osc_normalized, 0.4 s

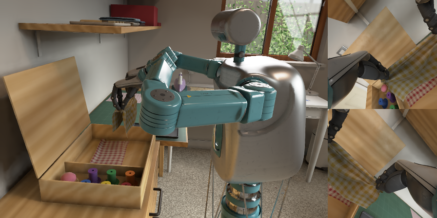R 519 -93 245, 26 0 -97, 97 0 26, 0, tips 15 38 125, 24 49 125, 5 49 125. L 519 97 244, 26 0 -97, -97 0 -26, 0, tips 16 -41 126, 24 -46 124, 8 -50 126. Base. Camera 315 935 532, 5 -94 -32, -100 -7 4

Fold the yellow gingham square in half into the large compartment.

[0.000, 0.000, 0.000, 0.000, 0.000, 0.000, 1.00, 0.000, 0.000, 0.000, 0.000, 0.000, 0.000, 0.000, 0.000, 0.000, 0.000, 0.000, 0.000, 0.000, 0.000, 0.000, 1.00, 0.000, 0.000, 0.000, 0.000, 0.000, 0.000, 0.000, 0.000, 0.000, 0.000, 0.223, 0.000]
